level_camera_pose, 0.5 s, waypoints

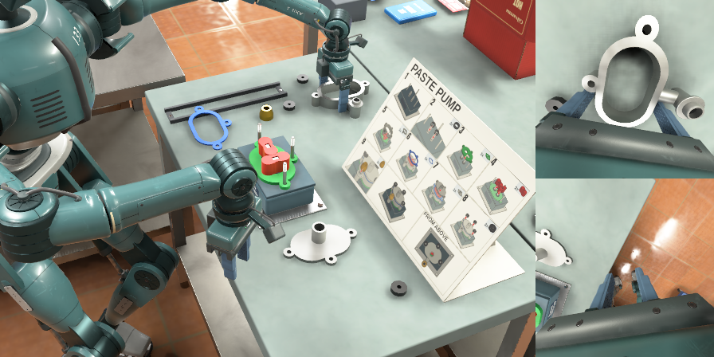R -52 901 767, 0 100 0, -45 0 -89, 37. L 171 1031 1446, 0 100 -1, 38 -1 -92, 100. Base. Camera 1044, 0 68 74, 100 0 0
R487725442500600500455500411037 L543758612500600499538499408100 B500500500

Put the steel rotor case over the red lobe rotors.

L543758612500600499538499407074
